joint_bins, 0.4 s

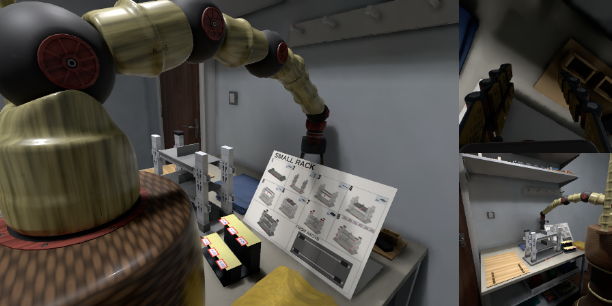R joints -12 71 14 35 0 60 -26, 835 178 132, 0 0 -100, 62 -79 0, 59. Torso joints 422. Base. Camera 40 -359 514, 55 78 -29, 82 -58 1

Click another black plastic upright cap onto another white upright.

150 124 136 136 127 117 155 114 128 128 128 128
